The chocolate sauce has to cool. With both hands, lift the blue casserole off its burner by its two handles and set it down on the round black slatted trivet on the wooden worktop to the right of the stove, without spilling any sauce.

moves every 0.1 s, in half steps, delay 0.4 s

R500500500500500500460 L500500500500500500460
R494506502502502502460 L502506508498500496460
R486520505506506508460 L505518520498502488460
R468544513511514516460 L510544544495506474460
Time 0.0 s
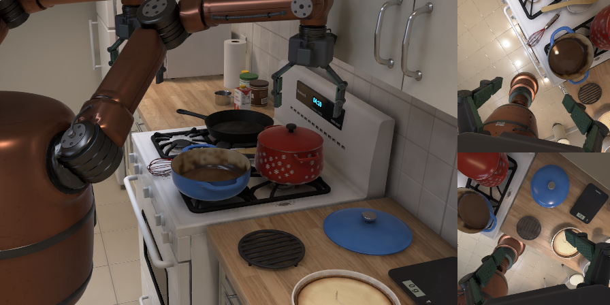C523 R549609572500600500590500455138e462559585 L437610638500600500589500455138e349560641

R447572522517522527460 L517570571491510460460
R431594532525528537460e506500496 L525594593486514445460
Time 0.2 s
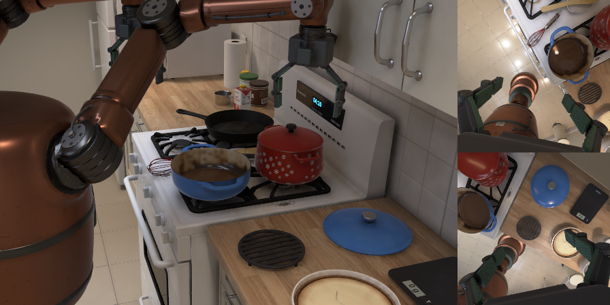C523 R549609572500600500590500455135e462559585 L437610638500600500589500455134e349560641

R423608539529532541460e510490488 L530608605484514437460
R420614541530534545460e516494489 L536616607484516433460
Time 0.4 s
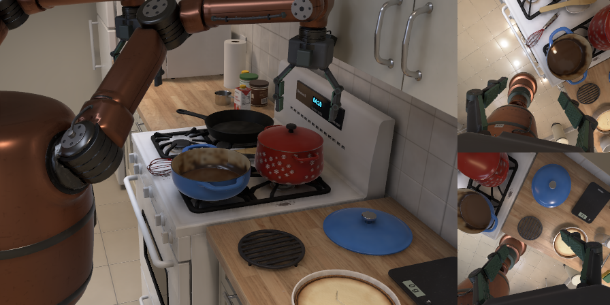C523 R548611572498600502589503454120e462560585 L437612639503600499589497455118e348561642

R420616541530534545460e524510497 L538618603484516431460
R420618541530534545467e530524503 L542620602484516431500
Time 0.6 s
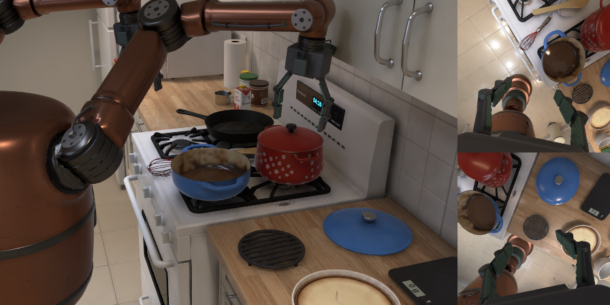C523 R544617574491599507585511449102e462561586 L439618645514599496587486452099e343565647

R422618543530534545500e536532503 L544624604484514429500
R424618543530534545500e542538503 L546626600484514429500
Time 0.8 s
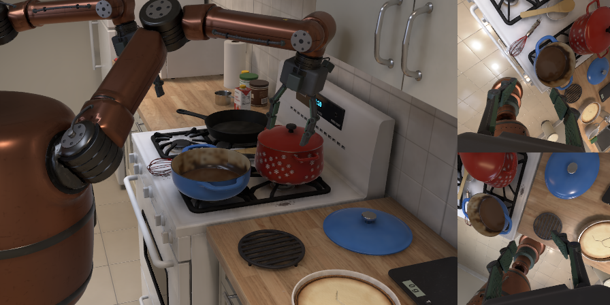C523 R538626578480597516578526443083e463560585 L442627654531595490581469450081e335574653

R426616543530536545500e548544502 L549628594484514429500
R432612542528534543500 L551624584486512433500
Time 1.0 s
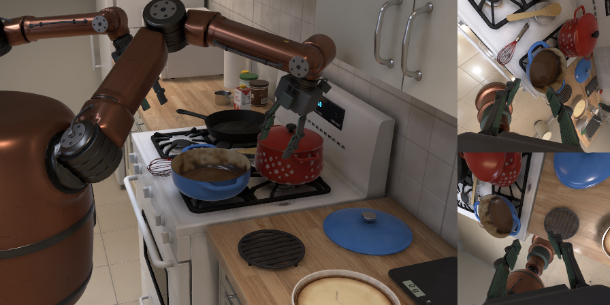C523 R531636581470592527568540439065e465561585 L445636662547587484571452448063e327586658

R439604540525530539500 L549616574488510440500
R451584532521524531500 L542596558490508450500
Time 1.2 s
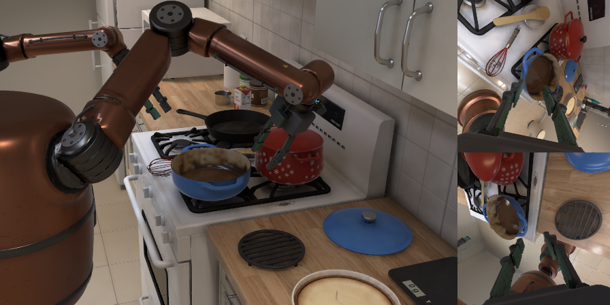C523 R525645585462585538556553437047e467563585 L449646670561576478558437448046e322599661

R465558523515518523500 L531570539493506464500
R478534513509512514500 L519542521495504478500
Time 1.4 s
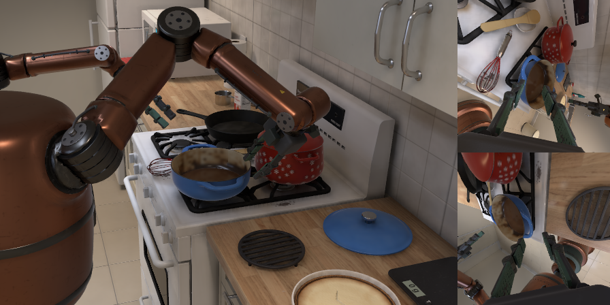C523 R519655588456576549542565437046e471567585 L453656677573562471543425449046e321614663

L510520508498500488500
hold
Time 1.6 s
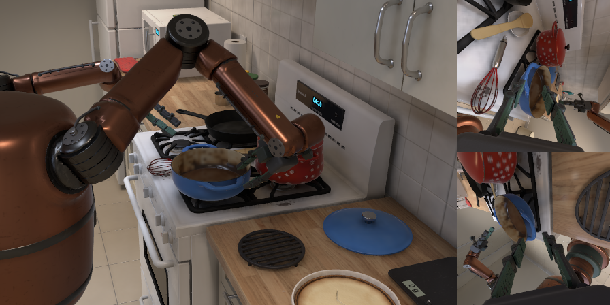C523 R514663592453567557529573439046e475571585 L457665683581548467528418451046e323629662

hold
L498500500500500500500
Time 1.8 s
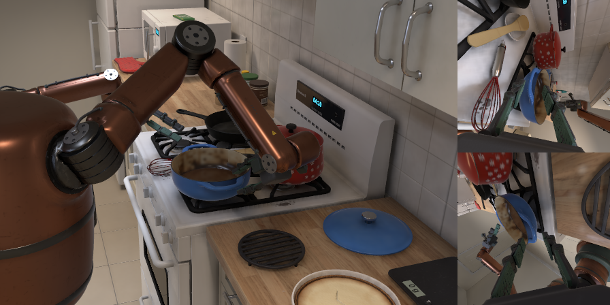C523 R511668594452561563522578441046e478574585 L459671687585538464518414452046e328640660

hold
L500500498
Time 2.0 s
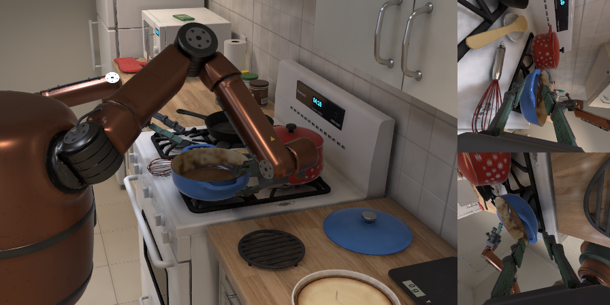C523 R511669594451559564519579442046e480576585 L460673687586535464516413453046e331643658

R498502502 L506500496
R488514514 L524506491
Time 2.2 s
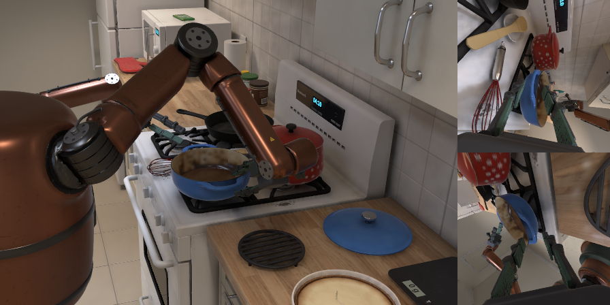C523 R511669594452559564519579441046e480576585 L460673687587535464515413453046e331644658

R477528527 L547516482e540500495
R469540541 L567526472
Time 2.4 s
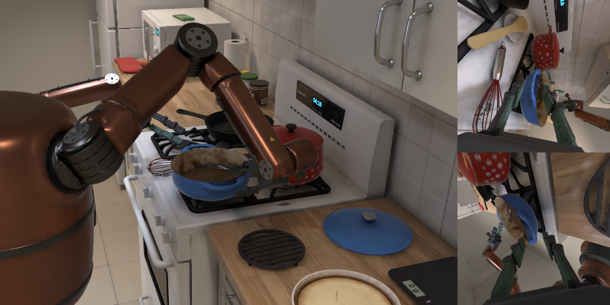C523 R511670594452559564519579441046e480576585 L460673687586535464516413453046e331644658

R464544547 L575532469
R468540543 L567530470
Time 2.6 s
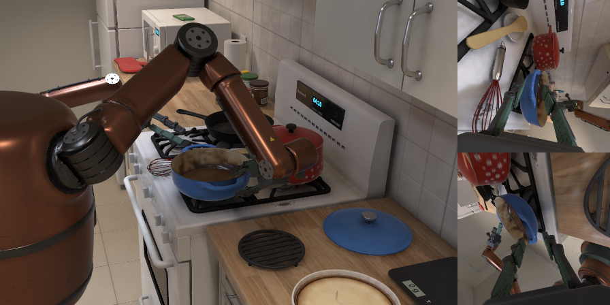C523 R510670594452559564519579441046e480576585 L460673687586535464515413453046e331644658

R473530531 L553520478
R483518517 L530510487
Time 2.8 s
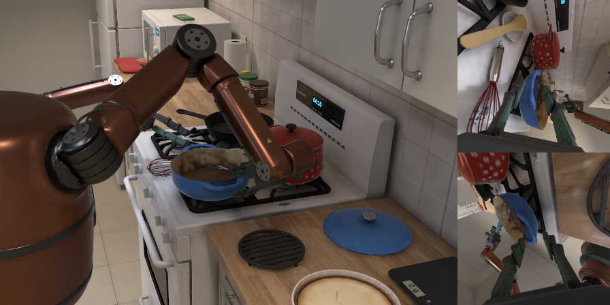C523 R509672597452559564519579441046e479577586 L464674686586535464515413453046e333644658

R492508508 L514504493
hold
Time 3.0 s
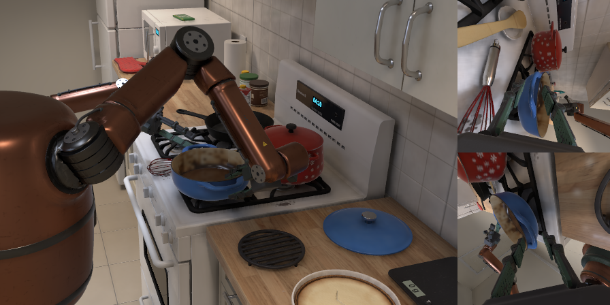C523 R506676601451559564519579441046e477578589 L471677683586535463515413453046e339645657

R498498500500500500460 L500500498500500500460
R500498500500500500460 L500500500500500500460
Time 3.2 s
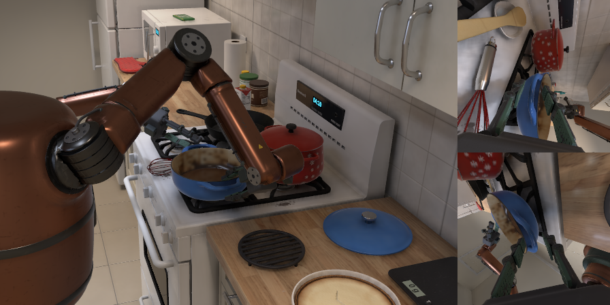C523 R504678603451559564519579441046e475580590 L475679681586535463515413453046e343646656

R500498500500500500460 L500500500500500500460
R500500500500500500461 L500498500500500500461
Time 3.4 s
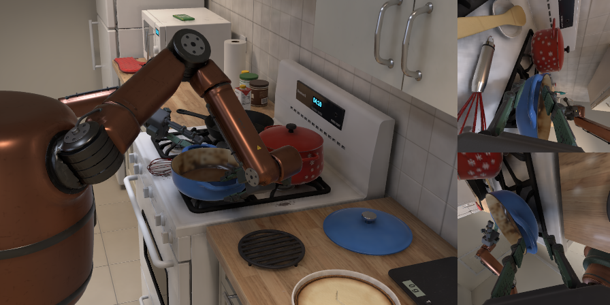C523 R503679604451559564519579441046e474581591 L476679681586535464515413453046e345646655

hold
hold
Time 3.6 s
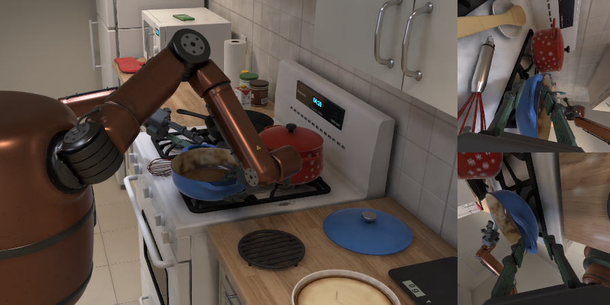C523 R503679604451559564519579441043e474581591 L476679681586535464516413453042e345646655

hold
R500500498500500498500
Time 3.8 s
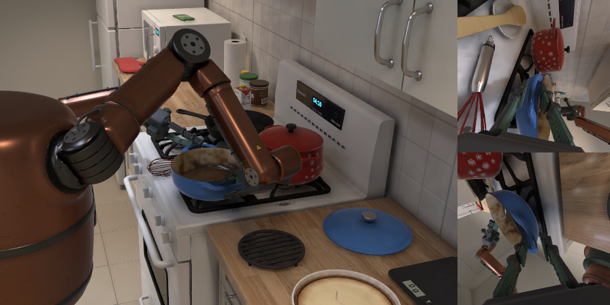C523 R503679604451559564519579441027e474580591 L476679681586535464516413453026e345646655

hold
hold
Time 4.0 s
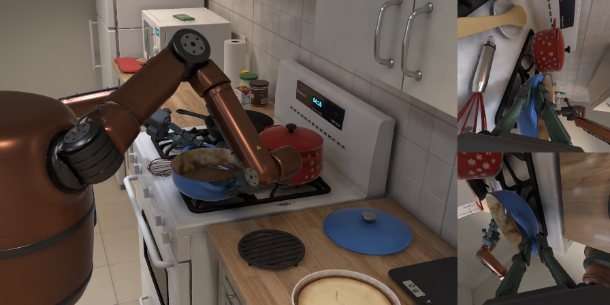C523 R503679604451559564519579441014e474580591 L476680681586535464516413453013e345646655

hold
hold
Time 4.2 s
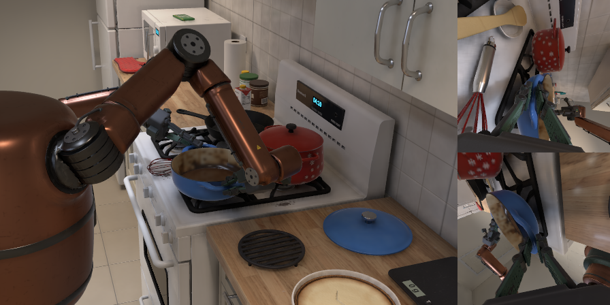C523 R503679604451559564519579441014e474580591 L476680681586535464516413453013e345646655

hold
hold
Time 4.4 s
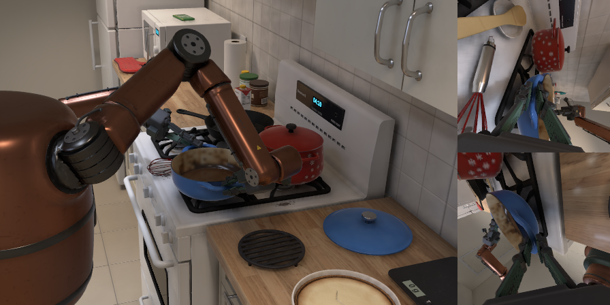C523 R503679604451559564519579442014e475580591 L476680681586535464515413453013e345646655

hold
R500498498
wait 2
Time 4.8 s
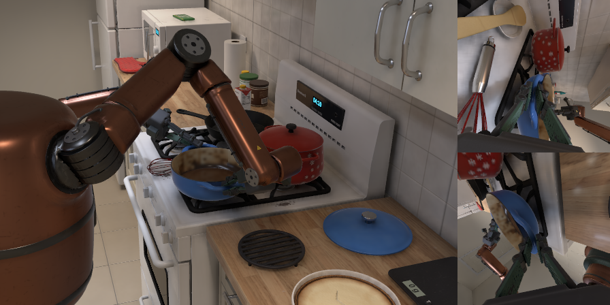C523 R503679604451559564519579442014e475581591 L476680681586535463515413453012e345646655

R500494496 L500492498
R500488496 L500486498
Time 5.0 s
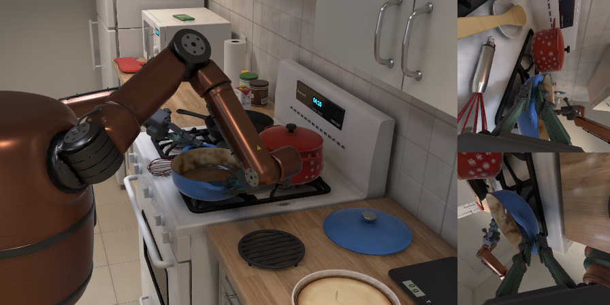C523 R503679604451559564519579442013e475581591 L476680681586535463515413453012e345646655

R500478496 L500476498
R500466496 L500464496
R500454490 L502450492502500500500
R503448482 L503444484
R509446464 L505446468e482476511
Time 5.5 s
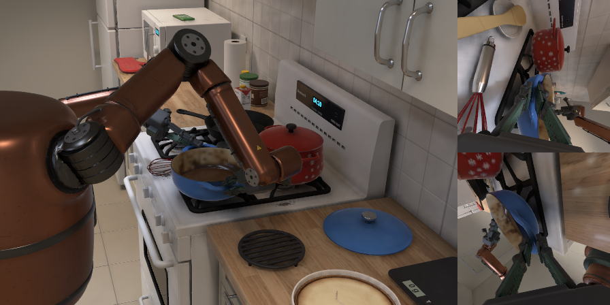C523 R503679604451559564519579442014e475580591 L476680681586535463515413453012e345646655

R518452449 L514454450e482478511
R529464425 L525464429e486482509
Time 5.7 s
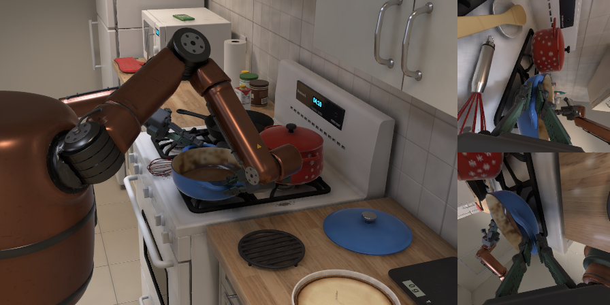C523 R504678604452560564519578441014e474579591 L476679681586535463516413453012e345646655

R535476407 L533476409e494486506
R544486391 L542484393e502486504
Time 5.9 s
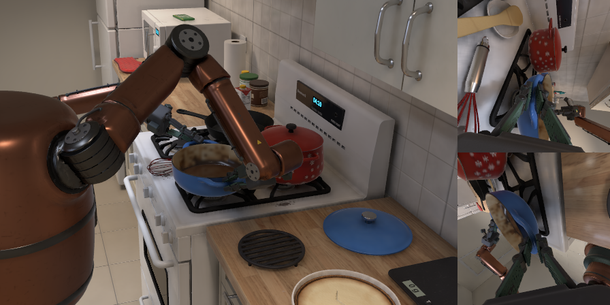C523 R504674603452560564519578441014e473577590 L477675680586536463516413453012e344644656

R550490382e585494431 L548490386e512484502
R554492376e591486411 L552490380e522478501
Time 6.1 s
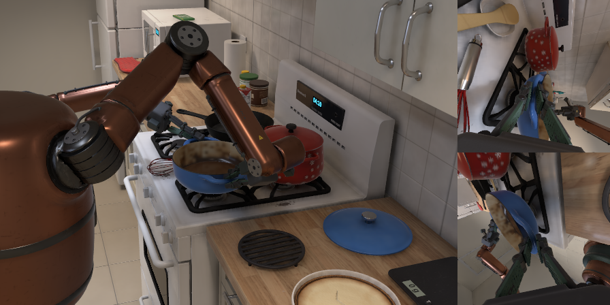C523 R505671600452560564519578441014e474575589 L478672677586535463516413453012e343642657

R557492374e591484403 L554490378e534472499
R559492374e588480389 L556488378e544462498
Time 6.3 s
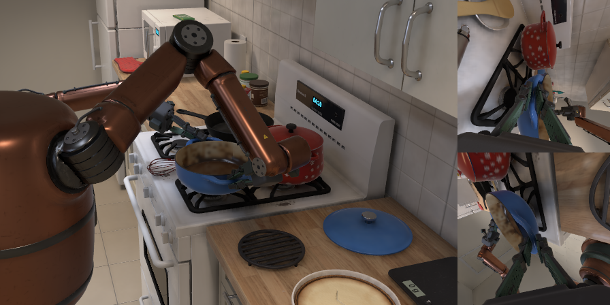C523 R508669594452560564519579441014e478574586 L481670670586536464516413453012e342641657

R560492376e582490391 L558488378e554452496
R562492378e574500393 L560488380e564440492
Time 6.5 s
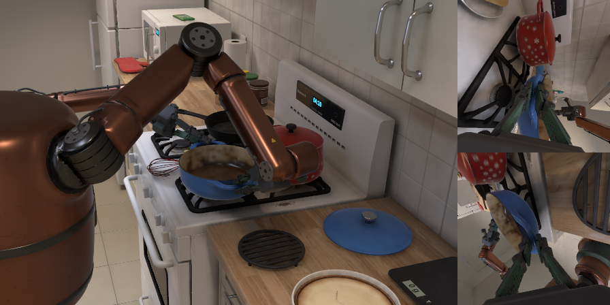C523 R512669585452560564519579441014e484575582 L485670662586536464516413453012e342640658

R562492378e568498384 L562490380e577424487
R564492380e562506386 L562490382e593398477
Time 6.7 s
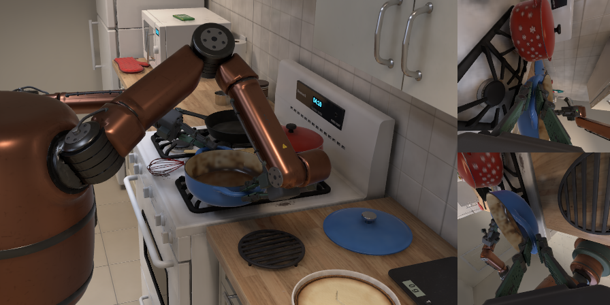C523 R517669575451559564519579441014e492573574 L490670652586536464516413453012e344638657

R564494382e558514390 L562492382
R564500388e552516382 L562496388e628348439
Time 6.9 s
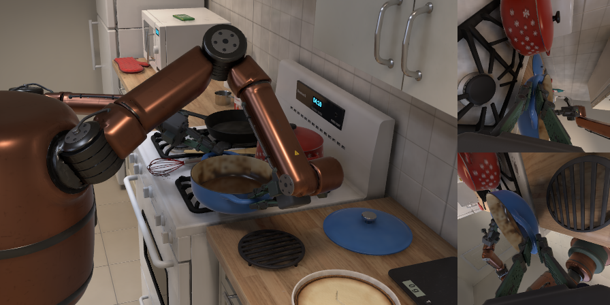C523 R522669565451559564519579441014e499572565 L495670642586536464516413453012e348635657

R562510396e548524386 L560504398e629370423
R555518414e542532399 L553514416e607426424
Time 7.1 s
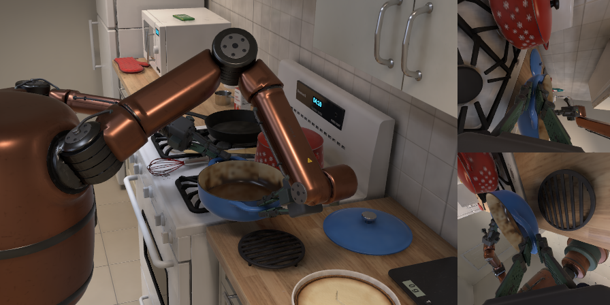C523 R527669555451559564519579441014e505573556 L500670632586536464516413453012e354630656

R545524430e535542423 L542522431e586464433
R530526451e526540447 L530524453e562492452
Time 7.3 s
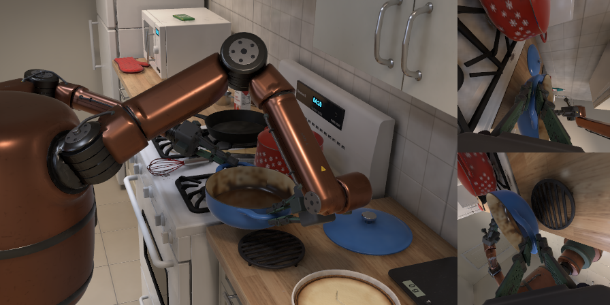C523 R533669546451559564519579441014e509574547 L506670623586535464516413453012e362620654

R517526469e519534465 L517524471e541508467
R509520484e513524478 L506518486e523510481
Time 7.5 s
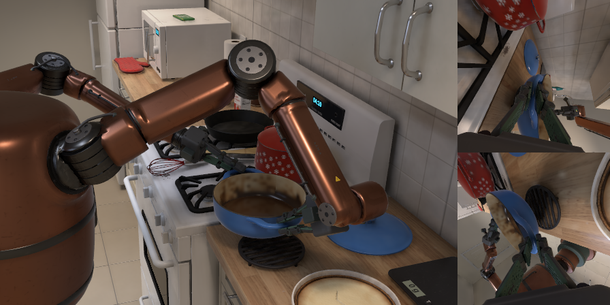C523 R538670537451559564519579441014e514575537 L511671614586535463515413453012e373608648

R502512494 L498510494
R498502498 L496502500
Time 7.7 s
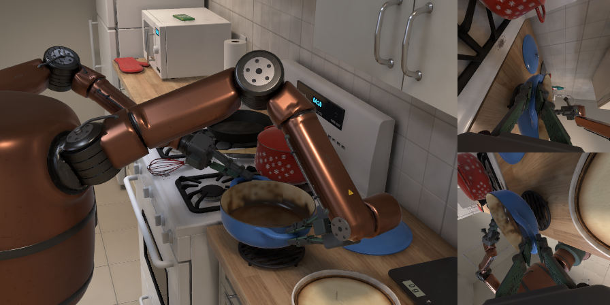C523 R543673530451559564519579441014e517579530 L515674607586536463516413453012e381605642

hold
hold
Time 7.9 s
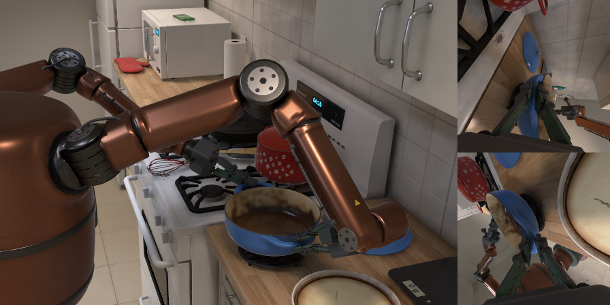C523 R545676527451559564519579441014e519582526 L518677604586536463516413453012e385606639

hold
L494490500
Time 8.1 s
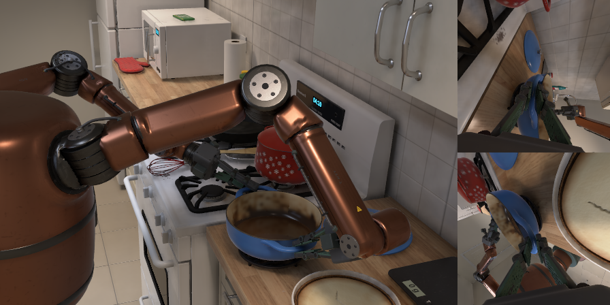C523 R546678526451559564519579441014e519584525 L518679603586536463516413453012e386607638

hold
hold
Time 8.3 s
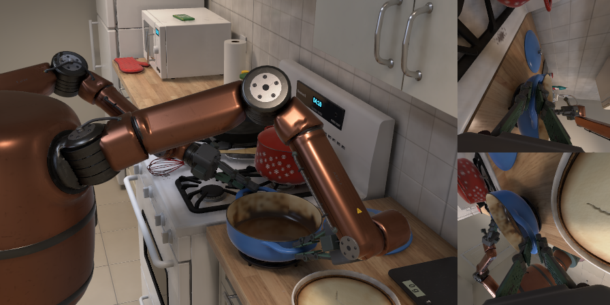C523 R546679526452559564519579441014e520584525 L518679603586536463516413452012e386608638

hold
R492488500 L492488500
